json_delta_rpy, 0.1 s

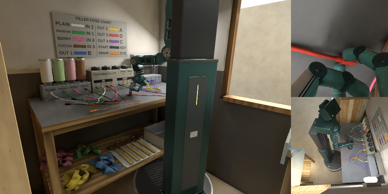R 316 171 12, 14 40 -91, 31 85 42, 22, tips 0 29 106, 12 7 150, -13 7 150. Base. Camera -796 548 298, 89 -39 -25, -40 -92 1

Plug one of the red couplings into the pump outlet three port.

{"arm": {"grip": 0.05}}
